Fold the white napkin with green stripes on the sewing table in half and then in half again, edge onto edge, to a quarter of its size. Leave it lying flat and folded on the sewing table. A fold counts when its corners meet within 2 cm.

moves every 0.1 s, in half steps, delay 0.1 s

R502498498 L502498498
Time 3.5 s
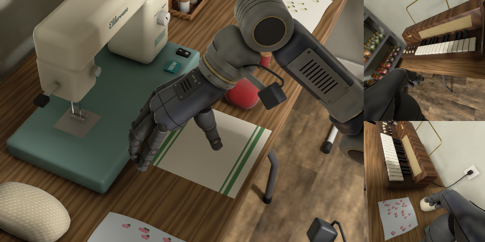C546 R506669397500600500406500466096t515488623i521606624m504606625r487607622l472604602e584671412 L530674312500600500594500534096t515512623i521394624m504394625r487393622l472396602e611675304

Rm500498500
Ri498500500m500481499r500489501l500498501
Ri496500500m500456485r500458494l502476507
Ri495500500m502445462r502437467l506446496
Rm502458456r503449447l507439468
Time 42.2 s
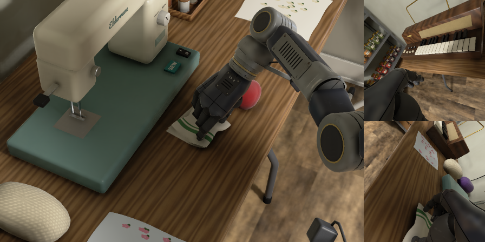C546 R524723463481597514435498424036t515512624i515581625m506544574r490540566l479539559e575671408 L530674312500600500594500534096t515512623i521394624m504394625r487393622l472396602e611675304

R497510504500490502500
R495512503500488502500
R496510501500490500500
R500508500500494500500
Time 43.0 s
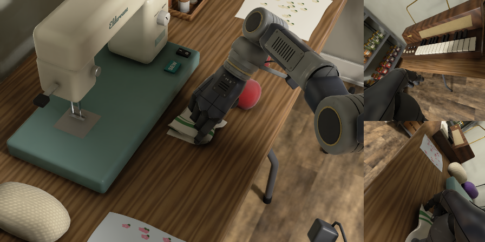C546 R522726464479597513443498418040t515509624i515584625m506544574r490540566l479539559e573667413 L530674311500600500594500534096t515512623i521394624m504394625r487393622l472396602e611674304

hold
hold
R502498500500500500500
hold
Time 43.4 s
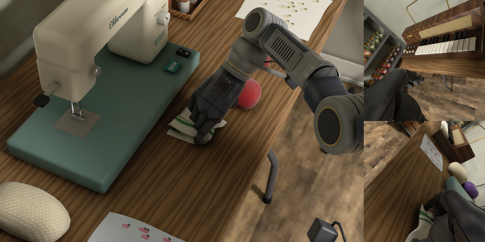C546 R522726464479597513442499418040t515509624i515584625m506544574r490540566l479539559e573667413 L530674312500600500594500534096t515512623i521394624m504394625r487393622l472396602e611674304

Rt501500501
hold
R503500496
hold
R502498500500500500500
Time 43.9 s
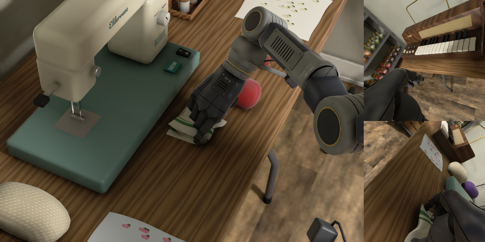C546 R522726464480597513442499418040t515509625i515584625m506544574r490540566l479539559e573667413 L530674312500600500594500534096t515512623i521394624m504394625r487393622l472396602e611674304

R502498500t501499499
hold
hold
Rt500498500i500502500
R503502496t500493500i500506500
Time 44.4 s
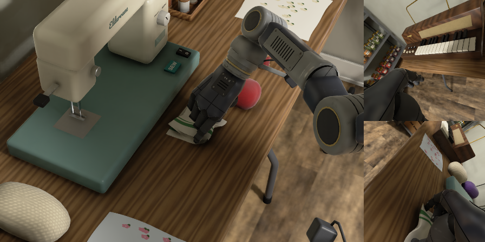C546 R522726465480597513442499418041t515508624i515584625m506544574r490540566l479539559e573667413 L530674312500600500594500534096t515512623i521394624m504394625r487393622l472396602e611674304

R503506494498500502500t500492500
Rt500492500
hold
hold
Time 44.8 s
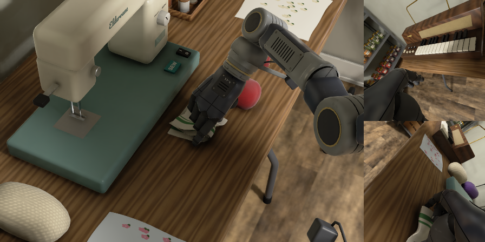C546 R522726464479597513443499418050t514502624i515590625m506544574r490540566l479539559e573667413 L530674311500600500594500534096t515512623i521394624m504394625r487393622l472396602e611674304

Rt502499500
hold
Rt502500500
Rt502501500
hold
Rt502502500
Rt503502500
hold
Rt503502501
Rt503502501
hold
Rt503503501
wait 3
